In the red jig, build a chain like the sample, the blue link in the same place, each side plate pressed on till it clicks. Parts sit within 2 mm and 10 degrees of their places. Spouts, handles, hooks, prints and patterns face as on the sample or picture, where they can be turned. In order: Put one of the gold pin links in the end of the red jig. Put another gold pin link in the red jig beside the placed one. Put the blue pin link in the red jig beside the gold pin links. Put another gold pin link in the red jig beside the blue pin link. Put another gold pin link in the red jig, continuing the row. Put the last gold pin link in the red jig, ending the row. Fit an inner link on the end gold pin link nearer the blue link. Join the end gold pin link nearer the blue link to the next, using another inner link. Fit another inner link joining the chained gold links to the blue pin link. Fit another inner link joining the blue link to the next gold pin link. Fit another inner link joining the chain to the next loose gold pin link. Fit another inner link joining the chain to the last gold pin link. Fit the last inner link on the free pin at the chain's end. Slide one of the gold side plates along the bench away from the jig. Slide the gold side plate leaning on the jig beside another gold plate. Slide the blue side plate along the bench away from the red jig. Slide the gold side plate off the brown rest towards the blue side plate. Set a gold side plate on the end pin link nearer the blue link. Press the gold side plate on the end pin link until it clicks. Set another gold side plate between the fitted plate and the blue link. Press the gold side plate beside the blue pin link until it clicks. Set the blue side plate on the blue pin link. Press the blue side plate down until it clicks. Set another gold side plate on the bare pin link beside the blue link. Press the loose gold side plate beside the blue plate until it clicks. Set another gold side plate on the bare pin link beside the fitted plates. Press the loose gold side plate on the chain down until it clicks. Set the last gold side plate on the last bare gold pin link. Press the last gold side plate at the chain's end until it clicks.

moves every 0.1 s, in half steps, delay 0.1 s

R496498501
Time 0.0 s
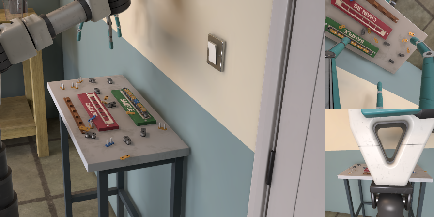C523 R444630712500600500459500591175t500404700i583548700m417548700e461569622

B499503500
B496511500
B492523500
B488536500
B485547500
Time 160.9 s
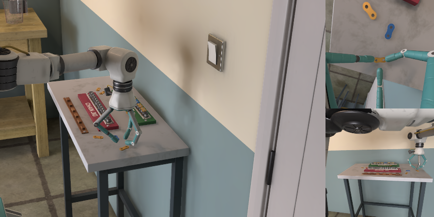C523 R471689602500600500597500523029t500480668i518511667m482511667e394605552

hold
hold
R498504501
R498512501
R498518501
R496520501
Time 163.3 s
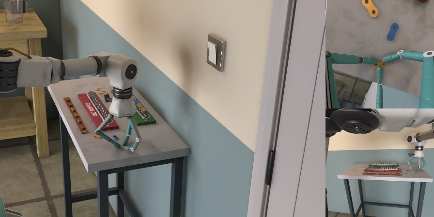C523 R471693602500600500597500524015t500488667i513506667m486508667e394606552

R495450509500478500500
R489442522500468500500
R484438535500462500500
R476444553500456500500
R472452563500454500500
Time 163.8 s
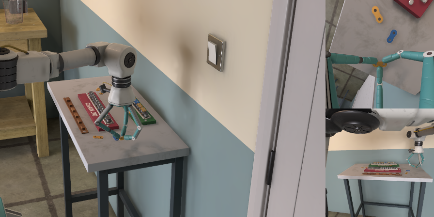C523 R470683605501600500590499543015t500488667i513506667m486508667e394604552

R469464573499452503500
R467474578499450503500e523496519
R466484581500450500500t500501500i498501500m503498499e523494519
R464490581500452500500
R464494581500452500500
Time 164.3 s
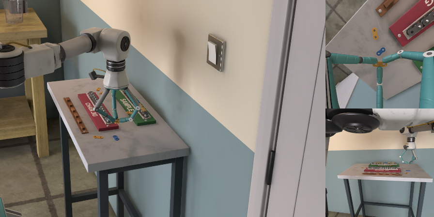C523 R463677621501600500570500571015t500488667i513507667m486508667e398603556

R464496581501452502500
R465500583501452502500
R464504581502452499500
R465508579502452499500
R467512574502454499500
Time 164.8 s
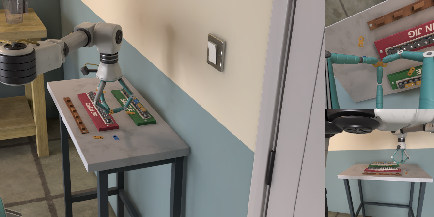C523 R456677638500600500541500591015t500488667i512507667m486508667e405604562

R473518562500460500500
R479524549500466500500
R486526529500476500500
R491524515500486500500
R495516504
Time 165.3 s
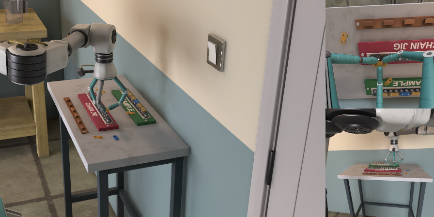C523 R452682648500600500516500599015t500488667i512507667m486508667e409607567

R496508501500498500500
hold
hold
hold
R497502503500496500500
R495506504500494500500
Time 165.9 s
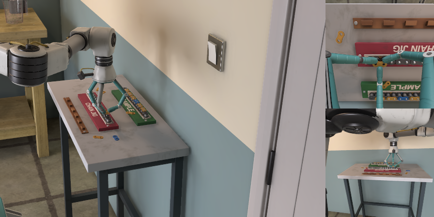C523 R452684649500600500514500599015t500488667i512507667m486508667e409607567

R495508504
R496506501
R498506501
R498506501
hold
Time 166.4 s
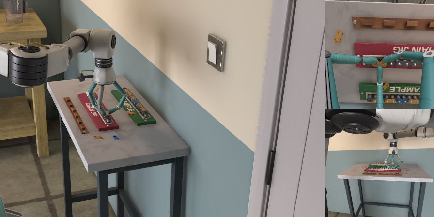C523 R452686649500600500512500599016t500488667i513507667m486508667e409608568

hold
Ri499501500
Rt500501500i499500500m501499500
Rt500499500i501500500m499500500
Rt500498500i501501500m499501500
Rt500497500i502501500m498501500
Rt500497500i503502500m497502500
Rt500493500i505503500m495503500
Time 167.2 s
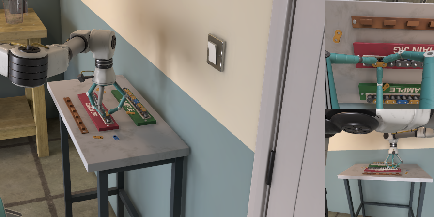C523 R452686649500600500512500599019t500485667i514508667m485508667e409608568

Rt500495500i503502500
Rm499501500
hold
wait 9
R496494501
R496490501
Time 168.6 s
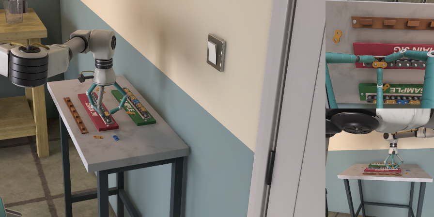C523 R452686649500600500512500599028t500480667i518510667m482511667e409608568

R496486501
R498486501
R498488501
hold
hold
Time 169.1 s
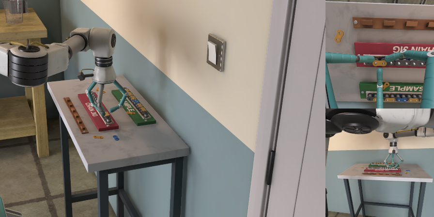C523 R452684649500600500512500599028t500480667i518510667m482511667e409607568

hold
R483496494499502498500
R470496489499504498500
R470498489500506500500
R480500493
R491504499
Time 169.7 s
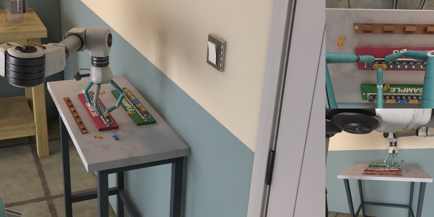C523 R448684647500600500514500599028t500480667i518510667m482511667e407607565

R496508501
R496512501e500496500
R496516501
R498518501m500500501
R498522501
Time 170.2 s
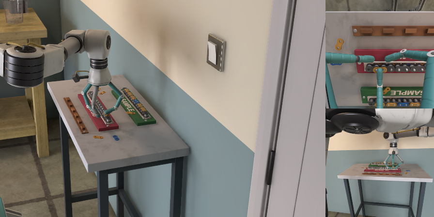C523 R448686647500600500515500599027t500480667i518510667m483510664e407607565

R496526500m498501504
R493528499m497502506
Rm496502509
R492524497m495503511
Rm495504513
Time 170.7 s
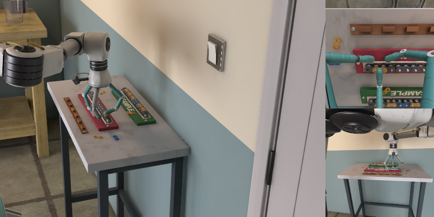C523 R448688648502600501515499599026t500480667i518510667m484508660e407607565

R492522497m494505514
Rm493505515
Rm492506516
Rm491506516
R490516497
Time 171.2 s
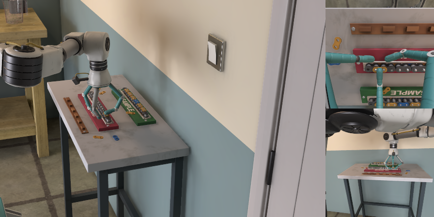C523 R449687648503600501515498599026t500480667i518510667m485508662e407607565

R490502497
R492490497498494505500
R492480497497488503500m491506512
R495476493497478503500m491506509
R496476491499468503500m492505506
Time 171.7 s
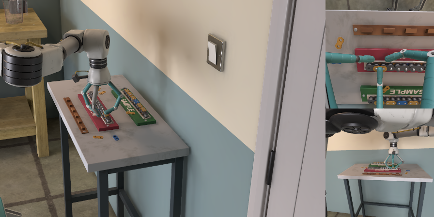C523 R448684647501600501511499599029t500480667i518510667m482511672e406606564

R498478486499460503500m494503502
R499480481498454501500m502499495
R497484477500452500500m506496492
R498488475500452500500m506496493
R498490473500454500500
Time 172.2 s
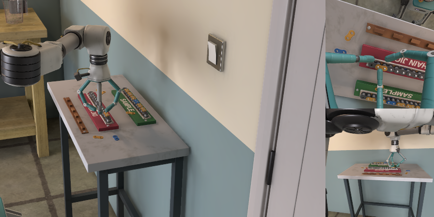C523 R448681643500600500481500598030t500480667i518510667m480512670e404605562

R498492473500454500500
R498494475500454500500
R500496472500454500500
R500496472499454498500
R500496472499454498500
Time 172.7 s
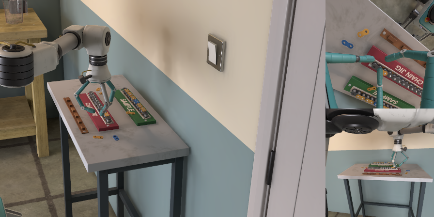C523 R448680638500600501450499586029t500480667i518510667m482511668e401605558

R498496473499452498500
R498498475500452500500
R498500473500452500500
R500500472500454500500
R498500473500454500500
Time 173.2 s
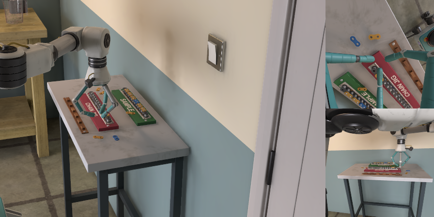C523 R448680632500600501426500567029t500480667i518510667m482511668e397604555

R500500474500454500500
R500502474500454500500
R500504474500454500500
R498506475499454498500
R498510475499454498500
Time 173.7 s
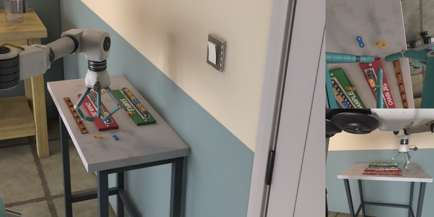C523 R449681626500600501406499535029t500480667i518510667m482511668e393604552

R497512477499452498500
R498516479498452501500e490492491
R500518483500454500500e491492493
R499518487500456500500e491498495
R499520492500460500500
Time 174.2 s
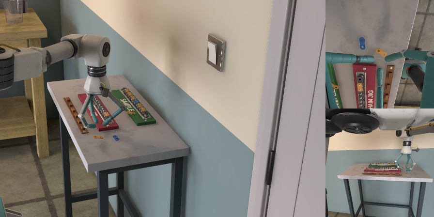C523 R449684621500600501400500502029t500480667i518510667m482511668e391603550

R499518496500466500500
R497516499500474500500
R496514501499482498500
R496512501499490498500
hold
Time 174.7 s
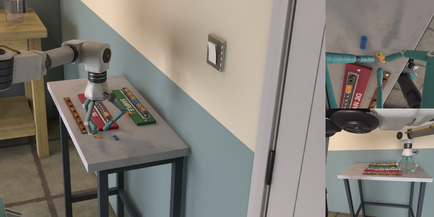C523 R449688620500600500402500481029t500480667i518510667m482511668e391604550

hold
hold
hold
R498504501
R500512500
R500518500500498500500
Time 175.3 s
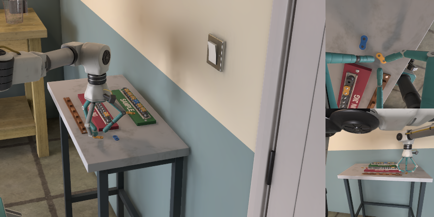C523 R449690620500600500402500480029t500480667i518510667m482511668e391605550

R498520501
R497514499
R497510499
hold
R498500501
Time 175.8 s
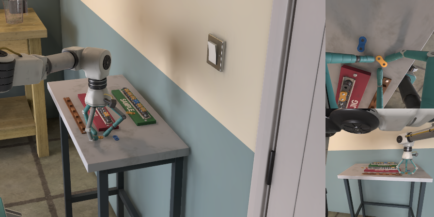C523 R450694620500600500402500479028t500480667i518510667m482511668e391605550

Rt500499501
hold
Rm501500499
hold
Rt500504501i496498501m505497500
Ri496498500m504497500
Rt500505500i496498500m504497500
Rt500505500i495498500m504497500
Rt500505500i496498500m504498500
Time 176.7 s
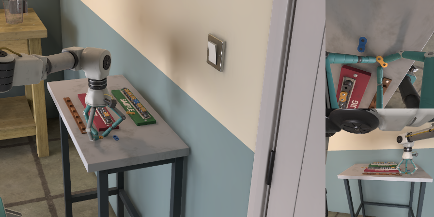C523 R450694620500600500402500479018t500485667i514508668m487507667e391605550

Rt500505500i500499500m504498500
Rt500501500i499499500m501500500
Rt500501499i497497498m502499499
R496494501500502500500
R496484501t500501499
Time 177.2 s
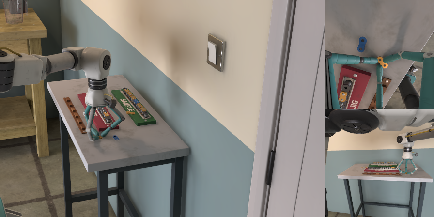C523 R450694620500600500402500479013t500488667i513508668m489505667e391605550

R497470503500508500500m502500499
R498458505500518500500
R498448512500528500500
R498440522500536500500
R498438538498542501500
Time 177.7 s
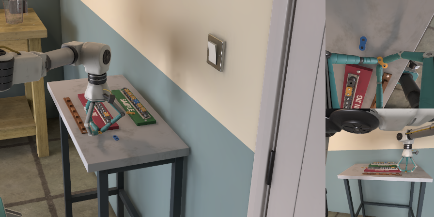C523 R450687621500600500401500490013t500488667i512508668m489505667e391604550

R498444555498546501500
R501454566498548501500
R500468575500548500500e546492540
R499478578500548500500e548494543
R500488580500548500500
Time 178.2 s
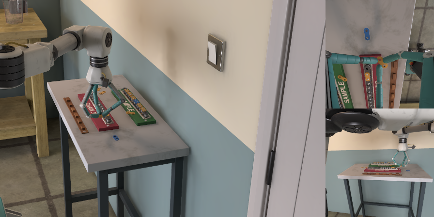C523 R450678631500600500402500520013t500488667i512508668m489505667e398604556

R499496582500548500500
R499500582500548500500
R500504580502548499500
R499510578502548499500
R499518567502544499500
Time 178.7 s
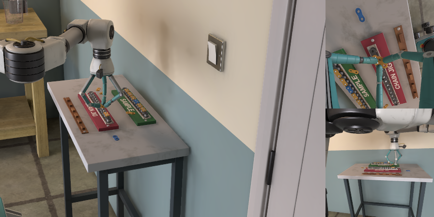C523 R450677649500600500417500555013t500488667i512508668m489505667e410604569

R498524555500538500500
R500526537500528500500
R497526520500518500500
R497520510502510499500
R497512503
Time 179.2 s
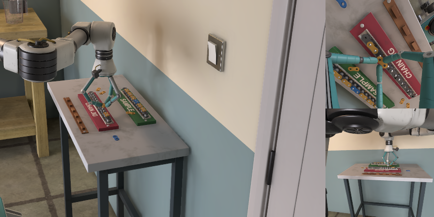C523 R450683659499600500431500572013t500488667i512508668m489505667e414607575

hold
hold
hold
R497498497500496500500
R498498494498492501500
R498500494
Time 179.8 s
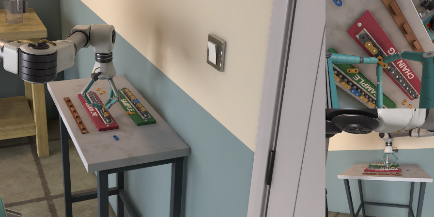C523 R451684659500600501431499573013t500488667i512508668m489505667e414607574

R497504499
R496506501
R496506501
R498506501
R498506501
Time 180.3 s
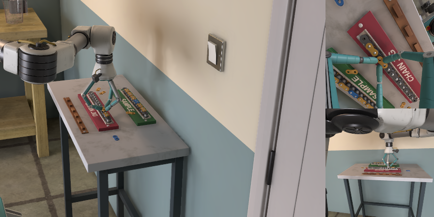C523 R450685658499600500430500571013t500488667i512508668m489505667e414608574

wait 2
Rt500501500i498498499m501500499
Ri499499500m501500500
Rt500499500i501500500m499500500
Rt500498500i501501500m499501500
Rt500497500i502501500m498501500
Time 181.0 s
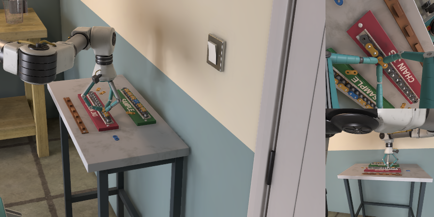C523 R451686658499600500430500571014t500488666i513508668m489505667e414608574

Rt500496500i503502500m497502500
Rt500494500i505503500m494504500
Rt500494501i504502500
Rm496503500
hold
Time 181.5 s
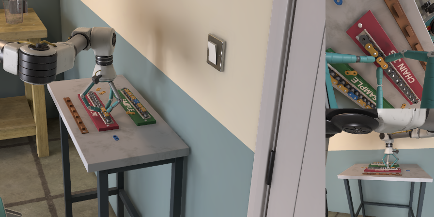C523 R451686658499600500430500571029t500479667i518511668m482510667e414608574

Ri500499500
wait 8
R496494501
R496490501
R496486501
R498486501
R498488501
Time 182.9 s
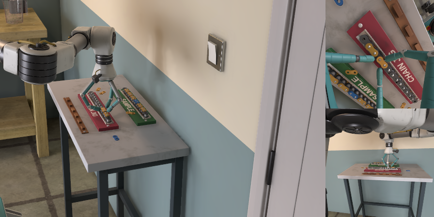C523 R451685658499600500430500571029t500479667i518510668m482510667e414608574

hold
hold
hold
R513498510499486498500
R526498517499476498500
